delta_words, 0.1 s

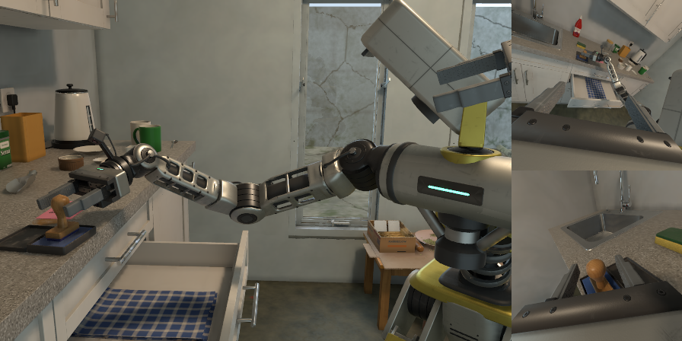R -351 247 788, -52 22 -83, -85 0 53, 65. L 250 28 615, -85 32 42, 36 -24 90, 110. Camera 613, 0 22 97, 100 -1 0

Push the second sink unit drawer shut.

R right 6 up 2 away 9 L right 0
